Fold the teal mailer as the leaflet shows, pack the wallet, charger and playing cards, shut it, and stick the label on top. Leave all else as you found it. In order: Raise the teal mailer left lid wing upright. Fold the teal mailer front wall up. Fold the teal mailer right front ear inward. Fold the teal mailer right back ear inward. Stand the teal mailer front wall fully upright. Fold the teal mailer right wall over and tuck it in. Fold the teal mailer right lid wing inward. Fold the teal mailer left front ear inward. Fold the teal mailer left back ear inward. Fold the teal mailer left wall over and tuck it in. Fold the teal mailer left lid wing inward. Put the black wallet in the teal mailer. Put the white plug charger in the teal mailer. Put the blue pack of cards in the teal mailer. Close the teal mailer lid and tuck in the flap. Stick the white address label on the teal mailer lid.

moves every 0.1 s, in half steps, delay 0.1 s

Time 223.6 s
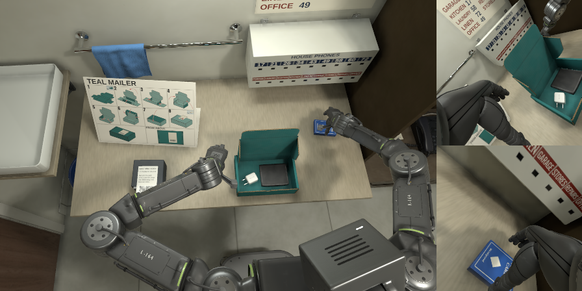C568 R608803399500600502511498599081t513491604i517585606m504588605r490589602l477585588e629717317 L497751335500600500473500404081t513511603i518412605m503411606r490410602l476412586e427698271

R500540497
R501538496
R500528497
hold
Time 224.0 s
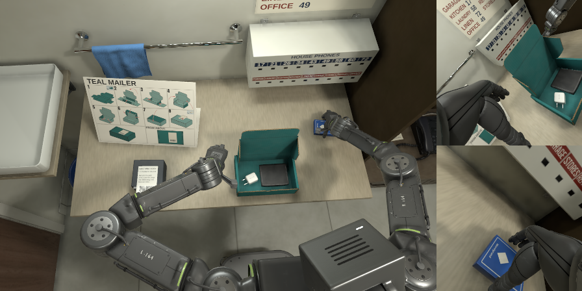C568 R608810399500600501511499599081t513491604i517585606m504588605r490589602l477587586e625722317 L497751335500600500473500404081t513511603i518412605m503411606r490410602l476412586e427698271

hold
hold
hold
hold
hold
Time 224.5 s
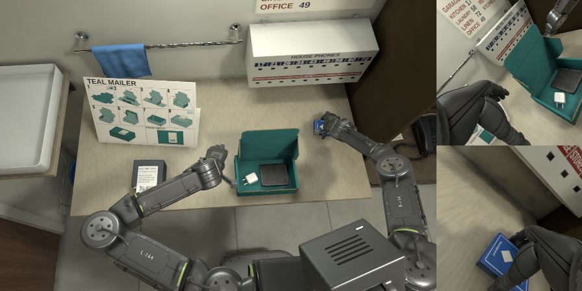C568 R608811399500600502511498599081t513491604i517585606m504588605r490589602l477587586e624723317 L497751335500600500473500404081t513511603i518412605m503411606r490410602l476412586e427698271

R500498494
hold
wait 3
Rt500508501i500498500m500495500r500495500l500496502
Ri500498500
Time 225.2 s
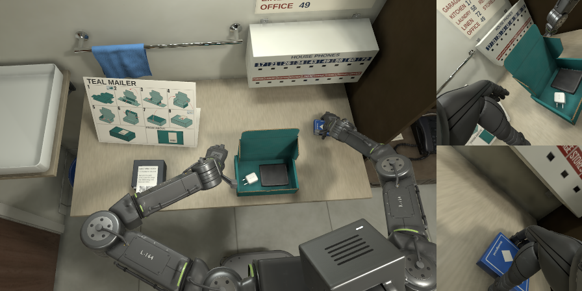C568 R608811399500600502511498599081t513491604i517585606m504588605r490589602l477587586e624723317 L497751335500600500473500404081t513511603i518412605m503411606r490410602l476412586e427698271

Rt500507500m500495500r500495500
Rt499505500m500494500r500495500l500502499
Rt499500500i500507498r500495500
Rm500495500r500495500l500503498
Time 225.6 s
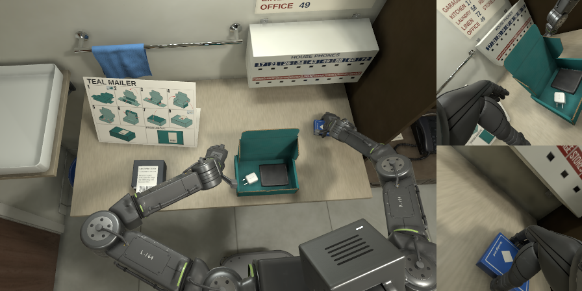C568 R608811399500600502511498599069t513499604i517581607m504580605r490581602l477585588e624723317 L497751335500600500473500404081t513511603i518412605m503411606r490410602l476412586e427698271

Rt500499500m500495500r500495500l500504498
Rm500495500r500495500
Rm500495500r500495500l500503498
Rt500503500m499500500r499500500l499500500
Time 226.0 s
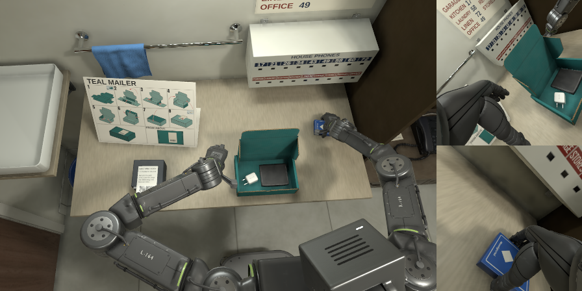C568 R608811399500600502511498599070t512497604i517586605m504575605r490575602l477589585e624723317 L497751335500600500473500404081t513511603i518412605m503411606r490410602l476412586e427698271

Rt500511501i500497501m500499500
Rt501518501i500494502m500498500r500502500
Rt500520501i500492502m500494500l501500500
Rt500516500m500492499r501496500
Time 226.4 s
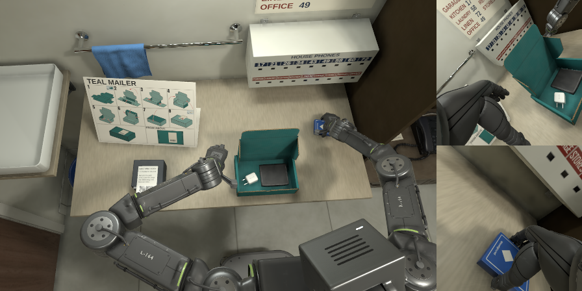C568 R608811399500600502511498599064t513503605i517581607m503577605r489577602l476589585e624723317 L497751335500600500473500404081t513511603i518412605m503411606r490410602l476412586e427698271

R500498497t500516500i500495501m500490499r500495500
Rr500495500
R500490497t499516500m501491499r500495500
R501478496l500499500
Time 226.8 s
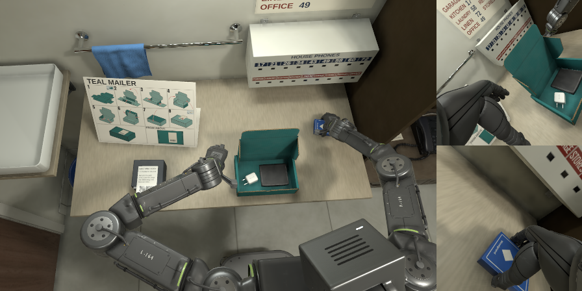C568 R608811399500600501511499599063t513502605i517580607m503576605r489576602l477589585e624723317 L497751335500600500473500404081t513511603i518412605m503411606r490410602l476412586e427698271

R499450489e533456504
R496414476e562426500
R487390453t498517499i500497500l500502499e584406490
R481384424500498500500e597408477
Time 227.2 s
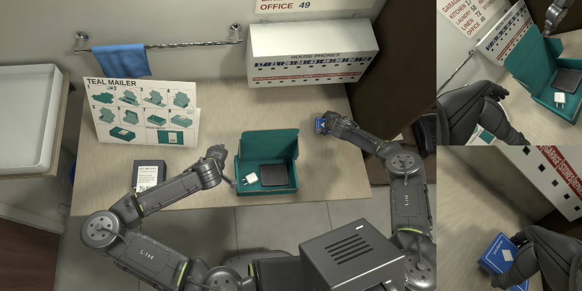C568 R607801396500600502511498599063t513502605i517579607m503576605r489576602l477588585e632714317 L497751335500600500473500404081t513511603i518412605m503411606r490410602l476412586e427698271

R474388400500496500500e596416466
R470394386e590430458
R467396381499494502500e579438456
R467398381e570446454
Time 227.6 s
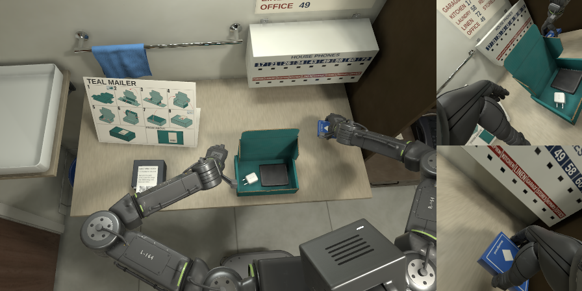C568 R602783379501600503509497600062t513502605i517578607m503576605r489576602l477590584e647702311 L497751335500600500473500404081t513511603i518412605m503411606r490410602l476412586e427698271

R465400380499494502500e561448455
R465404377e553456458
R462410374499494502500e542460459
R459414372497494500500
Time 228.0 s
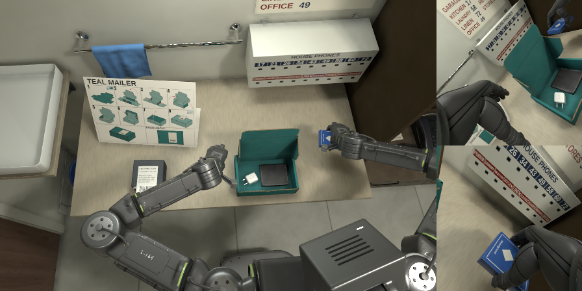C568 R598770363500600503507497600062t513502605i517578607m503576605r489576602l477590584e656695304 L497751335500600500473500404081t513511603i518412605m503411606r490410602l476412586e427698271

R453426369497494500500t497516499i500500501
R444442367498494499500
R433466378e483494517
R418488402498494499500e450494547
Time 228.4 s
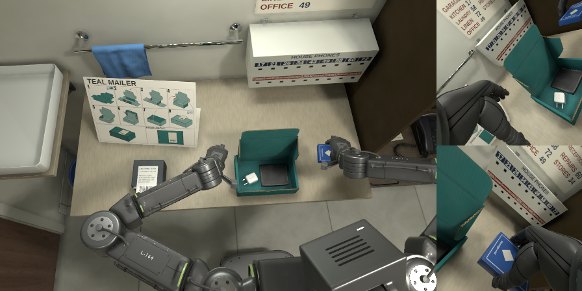C568 R590761344500600503504497600063t512502604i517580607m503576605r489576602l477590584e659692301 L497751335500600500473500404081t513511603i518412605m503411606r490410602l476412586e427698271

R401508422e413488576
R383526431497494500500e376482595
R379536430497494500500e348474597
R388542425499494502500e331466586
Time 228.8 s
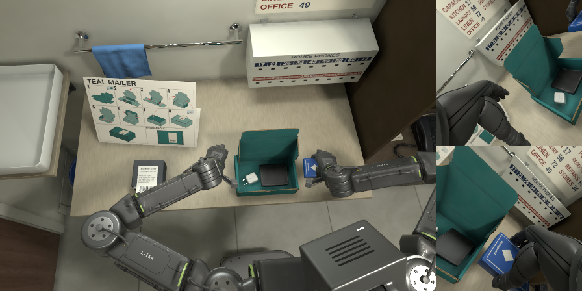C568 R571764331500600502501498600063t512502604i517580607m503576605r489576602l477590584e643690313 L497751335500600500473500404081t513511603i518412605m503411606r490410602l476412586e428698271

R409544437500494500500e348470566
R434544463500494500500e384492541
R445552503500494500500e420516527
R444564545500494500500e439536520
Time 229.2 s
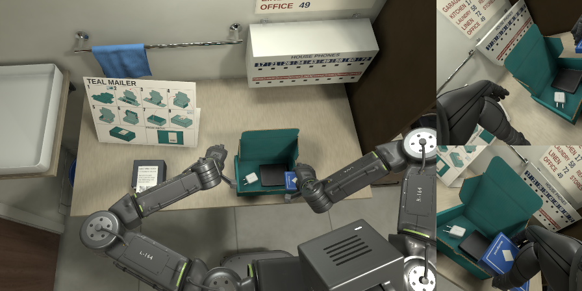C568 R561770326500600502498498600063t512502604i517580607m503576605r489576602l477590584e623688322 L497751335500600500473500404081t513511603i518412605m503411606r490410602l476412586e427698271

R439576576500494500500e442548516
R433582595
R442570585502496501500
R462544557
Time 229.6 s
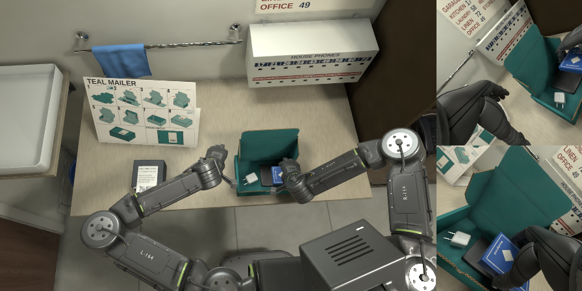C568 R551782338501600501496499600063t512502604i517580607m503576605r489576602l477590584e613695324 L497751335500600500473500404081t513511603i518412605m503411606r490410602l476412586e428698271

R482520527502498501500e480516502
Re492504501
hold
hold
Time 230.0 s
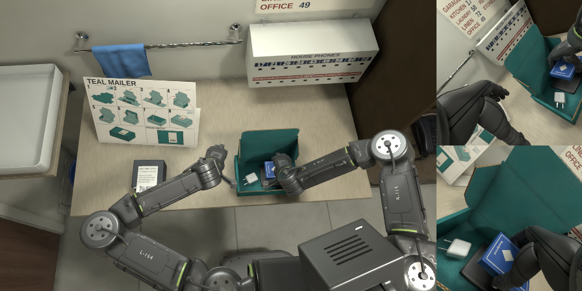C568 R548785342500600502495498600063t512502604i517580607m503576605r489576602l477590584e611697325 L497751335500600500473500404081t513511603i518412605m503411606r490410602l476412586e427698271

hold
hold
Rt499517500
R504500501
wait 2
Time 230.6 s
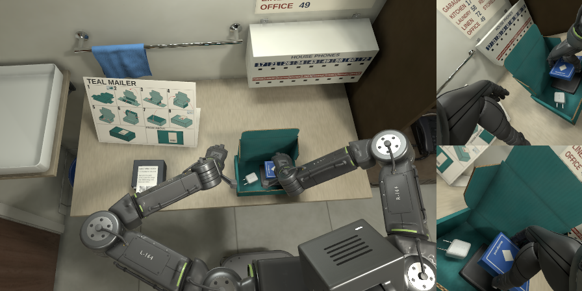C568 R549785342500600502495498600063t512502605i517580607m503576605r489576602l477590584e611697325 L497751335500600500473500404081t513511603i518412605m503411606r490410602l476412586e427698271

hold
hold
R501534498
R500570500e481552497
R500596500e481574495
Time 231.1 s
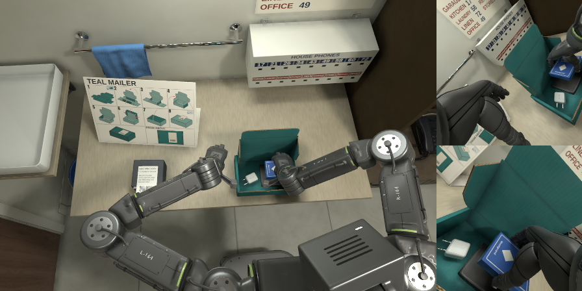C568 R549789343500600502495498600063t512502605i517580607m503576605r489576602l477590584e611700325 L497751335500600500473500404081t513511603i518412605m503411606r490410602l476412586e427698271

R498600499e489590488
R501588498
R503570497
R504546495
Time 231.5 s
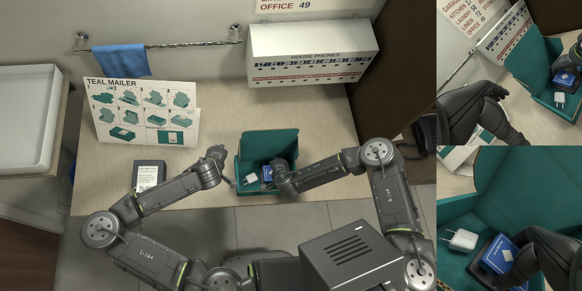C568 R548802343500600502495498600063t512502605i517580607m503576605r489576602l477590584e609713323 L497751335500600500473500404081t513511603i518412605m503411606r490410602l476412586e427698271

R503524497
hold
hold
hold
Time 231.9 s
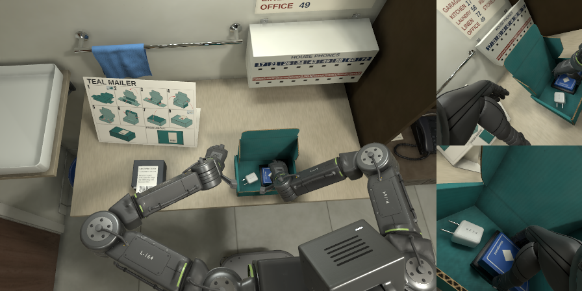C568 R548806343500600502495498600063t512502605i517580607m503576605r489576602l477590584e609715322 L497751335500600500473500404081t513511603i518412605m503411606r490410602l476412586e427698271

Rt500512500m501494500r500496500
Rt500504500i500499500m500498500r500499500
Rt500499500i500501500m500501500r500501500
Rt500499500i500502500m500502500r500502500l500502499
Rt500499500i500502499m500502500r500502500l500503498
Rt500498500i500502499m500503500r500503500l500503498
Rt500493500i500509496m500508500r500507500l500504497
Rt501492499i501513494m500511500r500508500l500503498
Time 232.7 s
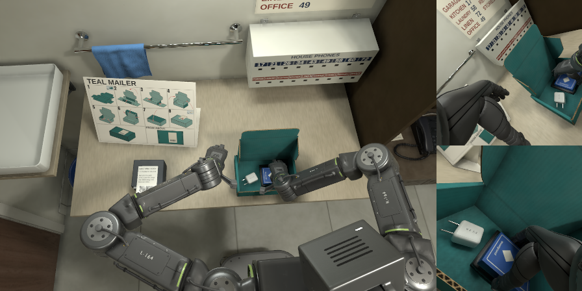C568 R548806343500600502495498600069t512498604i517581607m503578605r489579602l477593582e609715322 L497751335500600500473500404081t513511603i518412605m503411606r490410602l476412586e427698271

Ri501515493m500512500l500501499
Rt501499500i501508496m500509500l500498501
Ri500501499l500497502
R503490497i500498501m500502501l500497503
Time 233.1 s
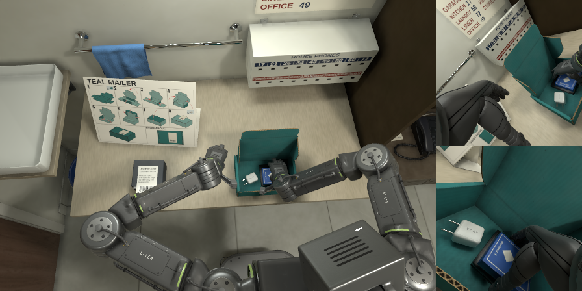C568 R548806343500600502495498600081t513492604i518591603m503590605r489586602l477593582e608715322 L497751335500600500473500404081t513511603i518412605m503411606r490410602l476412586e427698271

R503472497i500498501l500497503
R501434498i500498500m500497500l500495503
R504398495502498501500i500497501m500495500e527428512
R518384479505496507500l500497502e546422507
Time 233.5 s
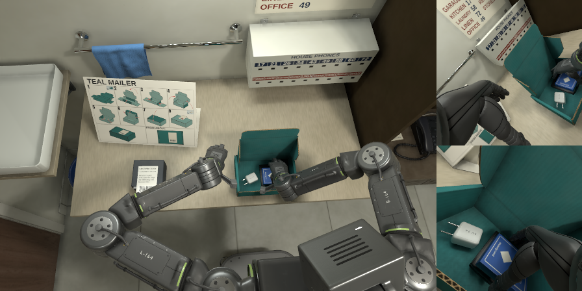C568 R548801343500600502495498600081t513492604i517587605m503589605r489586602l477587586e611711323 L497751335500600500473500404081t513511603i518412605m503411606r490410602l476412586e427698271

R537390456512492510500e568430500
R565420426521488518500e592462486
R583452405528482526500e614500470
R594482388531480531500e637550445
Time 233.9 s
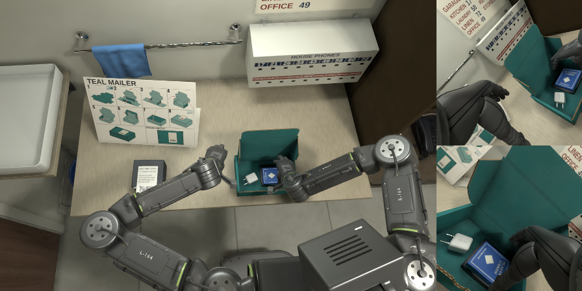C568 R554786336494599509491490599081t513492604i517586605m503587605r489586602l477586587e623703322 L497751335500600500473500404081t513511603i518412605m503411606r490410602l476412586e427698271

R594498388534478534500e657584415
R581500419537478536500e657586397
R566498459537478536500e642566390
R543496486529484527500e600540415
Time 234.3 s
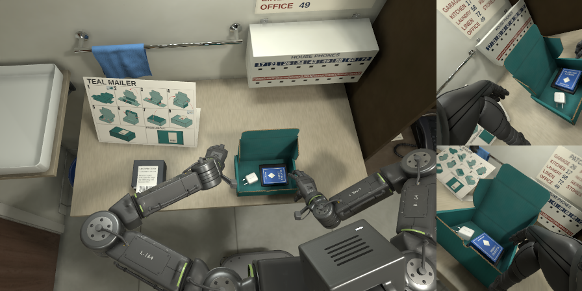C568 R567784322472592527483468593081t513492604i518586605m503587605r489586602l477586587e645714309 L497751335500600500473500404081t513511603i518412605m503411606r490410602l476412586e427698271

hold
hold
R503500500503498503500
R501500498
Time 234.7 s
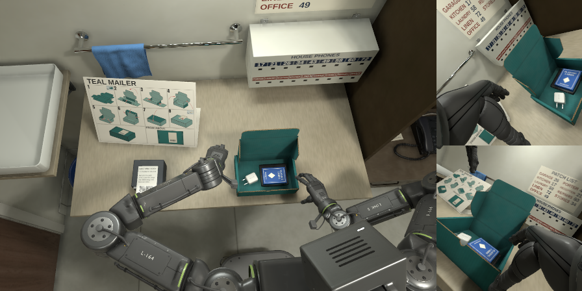C568 R570784323465588532481460589081t513492604i518586605m503587605r489586602l477586587e653717303 L497751335500600500473500404081t513511603i518412605m503411606r490410602l476412586e427698271

hold
hold
R468500507t500498499i500502499m500502500r500503500l500502499e479522509 L529472519496502499500t500498501i500503501m501502500r500503500l500501501
R434502520t500492496i500508496m500508497r500508498l500504498e457544517 L556446542490504499500t500496501i500505501m501505500r500505500l500505503
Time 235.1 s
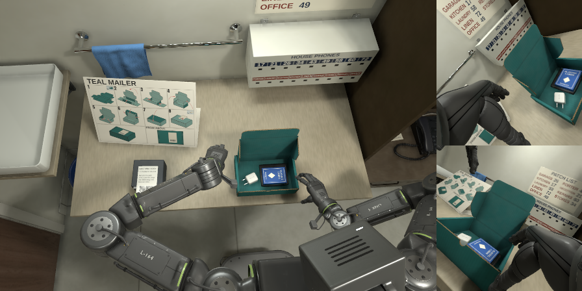C568 R570784322465588532481459589081t513492604i518586605m503587605r489587602l477586587e652717303 L497751335500600500473500404081t513510603i518412605m503411606r490410602l476412586e428698272

R405504530500502500500t500487494i500513493m500513494r500512495l501508494e438564521 L581422562487506500500i500505500r500505500l501506503
R397504539502504501500t500484491i500516490m500515491r501513492l499514488e431572517 L590412573486506498500t500495501i500502500m500504500r500505500l500503501
R407504552504508501500t497484488i500517488m500514490r500516488l497516485e433574509 L597414574486506498500i500498499m500504500r500505500l500502501
R421504567509514502500t499490491m500512491r500512491e434568504 L602418575484506497500i500497498r500503500l500499500
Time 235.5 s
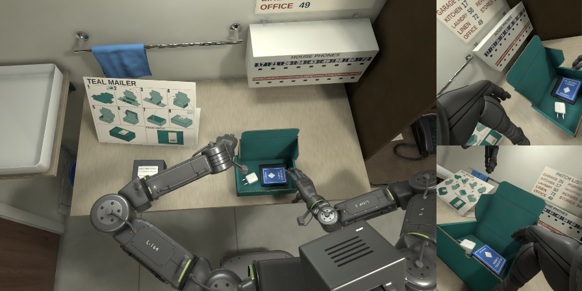C568 R557785327465588533482459590081t513477597i518601596m503602598r490601596l477596580e643727306 L508741344500600493470493405075t513506604i517421607m504416606r490417602l477417588e437692287

R446506580516522503500t501495495i500506495r500508494e444564495 L606432576484506497500i500497498l500501501
R468508588523524504500t501498498e454566483 L611448580484506497500i500497498l500499500
R485510577537520505500t501499499r500501499e467572465 L614476585484506497500t500499500i500492498m500499500l500501501e624472588
R495512556551512504500l500501499e477578449 L615502586484506497500t500491502i500498500m500503500e634486583
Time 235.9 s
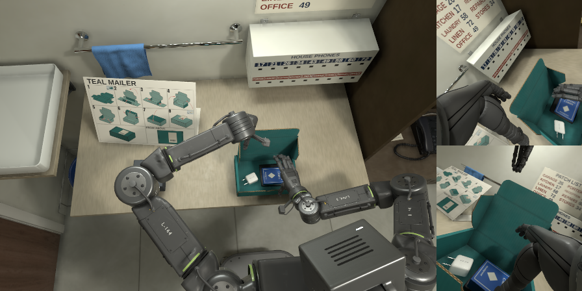C568 R548786341468583545493450586081t513469589i518610590m503611591r490611588l474605570e635737304 L526730358501598482467484407072t513503605i517419607m504419606r490419602l476418589e454687302

R499514541561506505500e478580439 L613526587484506497500t500500499i500495499m500501500
R500514534564502504500e476574441 L611546585486506498500t500500499i500501499
R499512523550500503500e479554456 L608558583486506498500i500500499
L601562579488506498500
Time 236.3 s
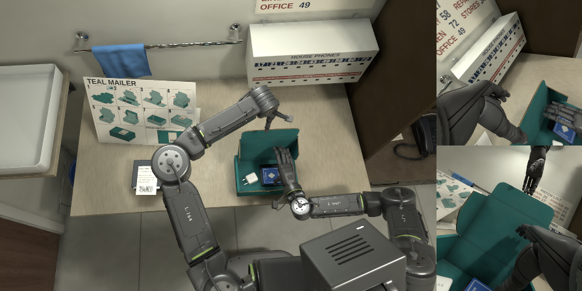C568 R547787348468567567496428570081t513469589i518610589m503611591r489611588l474605569e632748295 L541734369501597474464476410069t513501605i517419607m504420606r490419602l476418589e476688313

L575548557491504498500t500501500
R500500500
Lt500494501i500495499m500501500
Lt501479500i500503500m500505499
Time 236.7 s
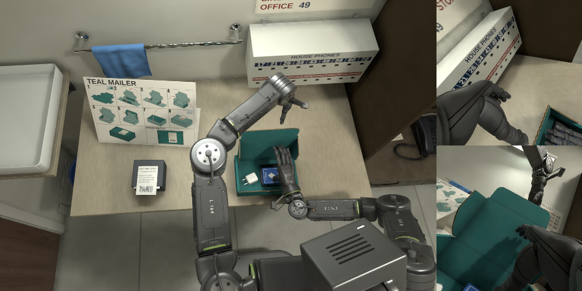C568 R548788350468561573496423563081t513469589i518610589m503611591r489611588l474605569e631750294 L553741378501595468461471412069t513502605i517420607m504420606r490419602l476418589e491692316

L497502497t500501500i501498499m500499500
Li501499499
Li500498499
Li500500499m500499500
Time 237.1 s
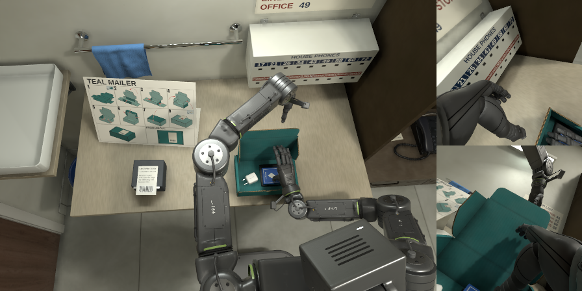C568 R547788350468561573496422563081t513469589i518610589m503611591r489611588l474605569e631750294 L553741378502595469461472412069t513500605i518419606m504419606r490419602l476418589e491693316

Lt500502499
R497498497
hold
hold
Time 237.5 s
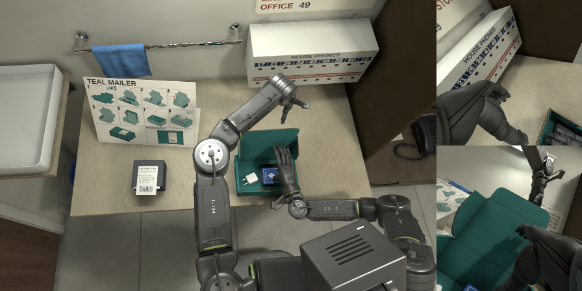C568 R547788350468561573496422563081t513469589i518610589m503611591r489611588l474605569e631750294 L553741378502595469461472412071t513502604i518419605m504419606r490419602l476418589e491693316

hold
hold
R500508497503500500500 L498512499
R500516497504500501500e490516487 L497526497
R497524497507500501500e488522480 L497538497
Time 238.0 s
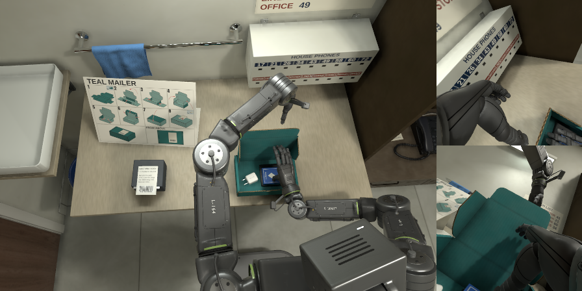C568 R547789350468560573496422562081t513469589i518610589m503611591r489611588l474605569e631750294 L553743378502595469461472412071t513502604i518419605m504419606r490419602l476418589e491694316

R498524499e487524478 L498540496
R498518496506500500500 L498530496
R500514497 L500518494
L501508483
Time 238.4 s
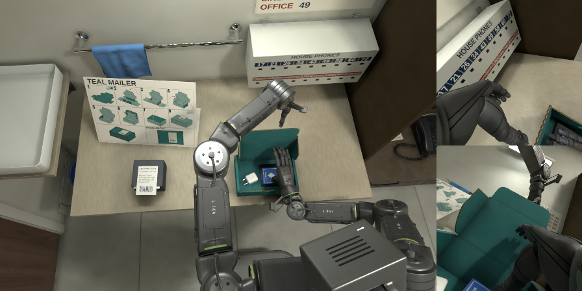C568 R547791349468559574496421561081t514471590i518610589m503611591r489611588l474605569e630753291 L553748378502595469461472412071t513502604i518419605m504419606r490419602l476418589e491696316

Rt499497498 L500504469497500500500
L500502456494500500500
Rt498496497 L501500449493500499500
Rt498495496 L501506449487500500500
